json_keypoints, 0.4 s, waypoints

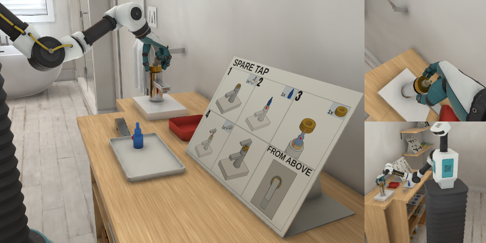R 581 -401 1014, 0 0 -100, 97 -24 0, 54, tips 15 12 125, 23 81 125, 6 81 125, -10 40 66, -21 39 59. Base. Camera -375 -1354 1286, 71 61 -34, 65 -76 0
{"arm": {"points": [580.4, -401.2, 1134.0, 544.7, -391.7, 1014.1, 616.4, -409.7, 1014.0], "thumb": [15.0, 12.2, 124.6], "index": [23.3, 81.2, 125.3], "middle": [5.8, 81.1, 125.3], "ring": [-10.1, 40.4, 65.8], "little": [-21.0, 38.8, 59.4]}, "base": [0.0, 0.0, 0.000]}

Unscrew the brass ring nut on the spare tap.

{"arm": {"points": [581.7, -400.9, 1133.7, 568.1, -365.7, 1013.9, 593.9, -435.7, 1013.6], "thumb": [14.8, 12.2, 124.6], "index": [24.3, 81.4, 125.2], "middle": [5.7, 81.9, 125.3], "ring": [-9.9, 40.4, 65.0], "little": [-21.1, 39.1, 58.8]}, "base": [0.1, 0.4, 0.001]}
